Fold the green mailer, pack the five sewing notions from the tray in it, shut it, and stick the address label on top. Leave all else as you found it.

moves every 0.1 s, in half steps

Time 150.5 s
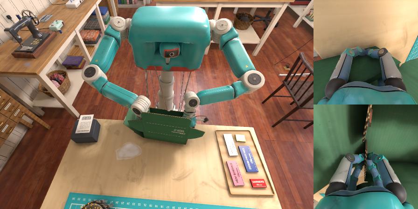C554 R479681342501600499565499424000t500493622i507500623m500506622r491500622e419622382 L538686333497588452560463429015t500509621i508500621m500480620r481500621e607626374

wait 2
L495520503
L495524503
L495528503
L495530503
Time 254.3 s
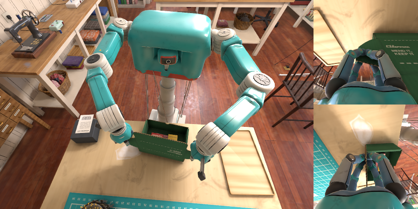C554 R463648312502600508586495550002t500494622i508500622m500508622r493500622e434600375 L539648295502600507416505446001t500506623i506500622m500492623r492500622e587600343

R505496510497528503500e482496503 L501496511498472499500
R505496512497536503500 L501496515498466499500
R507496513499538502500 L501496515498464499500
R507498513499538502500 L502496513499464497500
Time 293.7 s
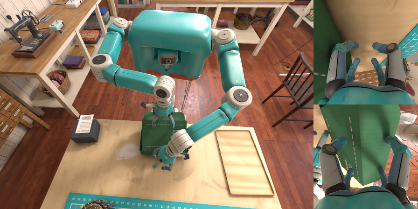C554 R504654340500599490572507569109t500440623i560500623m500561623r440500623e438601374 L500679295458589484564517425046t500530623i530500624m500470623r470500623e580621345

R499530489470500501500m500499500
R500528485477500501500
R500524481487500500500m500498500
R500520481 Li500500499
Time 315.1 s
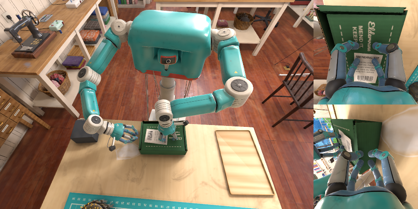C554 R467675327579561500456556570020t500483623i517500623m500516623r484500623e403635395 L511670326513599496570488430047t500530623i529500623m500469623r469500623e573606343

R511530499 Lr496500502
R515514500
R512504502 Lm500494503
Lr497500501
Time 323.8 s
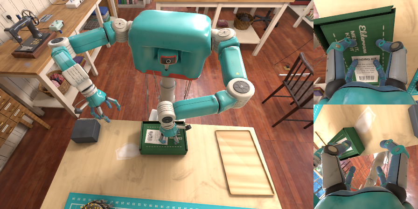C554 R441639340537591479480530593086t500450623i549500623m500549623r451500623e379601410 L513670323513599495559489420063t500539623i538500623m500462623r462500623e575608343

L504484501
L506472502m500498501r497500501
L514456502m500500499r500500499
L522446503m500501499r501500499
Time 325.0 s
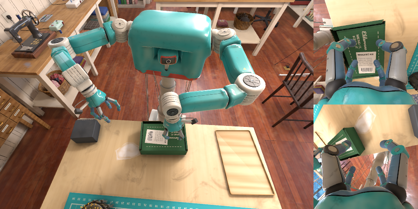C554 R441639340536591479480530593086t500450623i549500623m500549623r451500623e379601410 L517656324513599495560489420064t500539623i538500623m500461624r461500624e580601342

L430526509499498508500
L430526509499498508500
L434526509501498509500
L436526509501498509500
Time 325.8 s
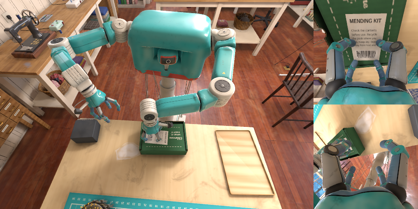C554 R440639340537591479480530593086t500450623i549500623m500549623r451500623e379601410 L490669326502600497563496422064t500539623i538500623m500461624r461500624e559609346

L499514502
L502514501
L502514501
L501516503
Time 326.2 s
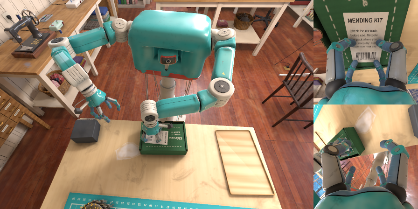C554 R441639340536591478480530593086t500450623i549500623m500549623r451500623e379601410 L490671326501600497563497422064t500539623i538500623m500461623r461500623e559611346

L501518503
hold
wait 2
Li501500500
hold
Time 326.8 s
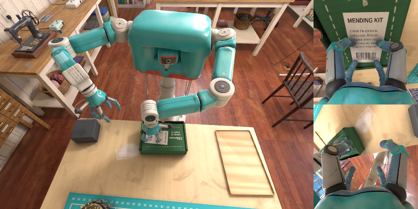C554 R441639340536591479480530593086t500450623i549500623m500549623r451500623e379601410 L490671326500600497563497422064t500539623i538500623m500461622r461500623e559611346

hold
L504516501503500503500
L504516501503500509500
Li501500501m500500501
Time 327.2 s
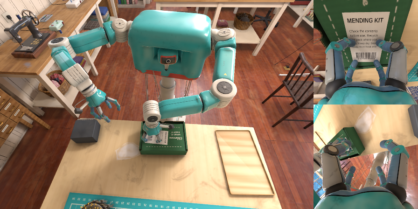C554 R441639340537591478480530593086t500450623i549500623m500549623r451500623e379601410 L490671326496600497563500422065t500539623i539500622m500461623r461500623e561612345

hold
Li501500502
hold
hold
L501506503501500498500t500509501i511500502m500490500r491500500
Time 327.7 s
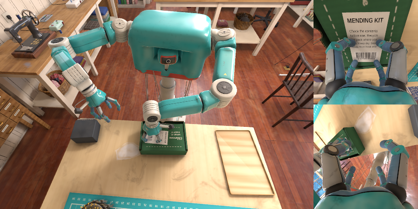C554 R441639340536591478480530593086t500450623i549500623m500549623r451500623e379601410 L490671326497600498563500422065t500539623i539500622m500461624r461500623e561612345

L501492503499500496500t500513500i515500501m500486499r487500499
L501476503499500496500t500514500i518500501m500485499r485500499
L503456503497500495500t500505499i511500499m500493499r492500499
L515438507t500499500i501500499m500499500r499500500
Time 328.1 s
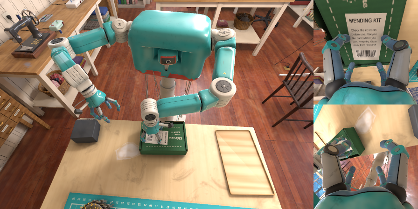C554 R441639340537591479480530593086t500450623i549500623m500549623r451500623e379601410 L491667326501600497563497422091t500552623i554500624m500448623r448500623e560608345

L532430510500498500500i496500499m500502500
L567440515502496501500r503500500
L596452520502496501500m500502500r502500500
L609460526502496501500
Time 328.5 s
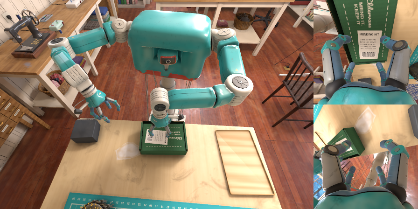C554 R440639340537591479480530593086t500450623i549500623m500549623r451500623e379601410 L504654329501600497564497423086t500549623i550500623m500449623r450500623e574602342

L611460527503496499500
L609462526504496499500
L610462524504496499500
L612460525502496501500
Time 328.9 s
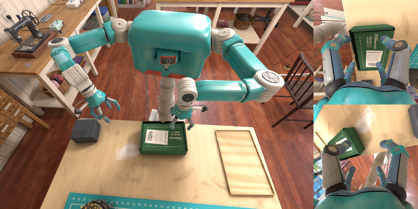C554 R440639340537591479480530593086t500450623i549500623m500549623r451500623e379601410 L528646334501600498566498425086t500549623i550500623m500450623r450500623e598598344

L609460526502496501500
L607460526502494501500
L610460524504494499500
L610460524
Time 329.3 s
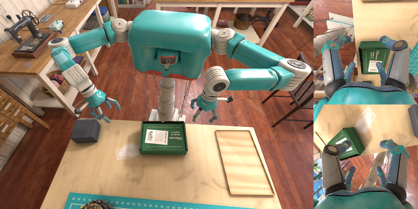C554 R440639340537591479480530593086t500450623i549500623m500549623r451500623e379601410 L551638340500600499569499428086t500549623i550500623m500450623r450500623e621592355

L602462524502496501500
L562476515
L521490507
hold
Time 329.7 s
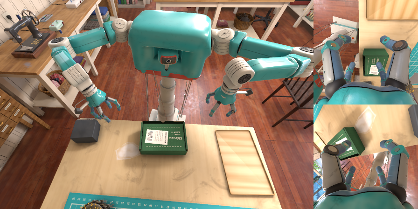C554 R441639340536591479480530593086t500450623i549500623m500549623r451500623e379601410 L566634343500600499570499429086t500549623i550500623m500450623r450500623e634588365

hold
hold
hold
hold
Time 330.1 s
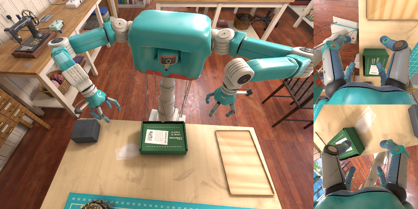C554 R441639340537591479480530593086t500450623i549500623m500549623r451500623e379601410 L566634343500600500570499429086t500549623i550500623m500450623r450500623e633588365

hold
hold
hold
hold
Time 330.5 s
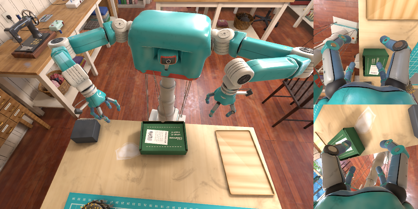C554 R441639340537591479480530593086t500450623i549500623m500549623r451500623e379601410 L565634343500600500570499429086t500549623i550500623m500450623r450500623e633588365

hold
hold
hold
hold
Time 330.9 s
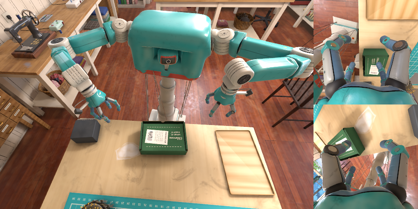C554 R441639340537591479480530593086t500450623i549500623m500549623r451500623e379601410 L565634343500600500570499429086t500549623i550500623m500450623r450500623e633588365

done
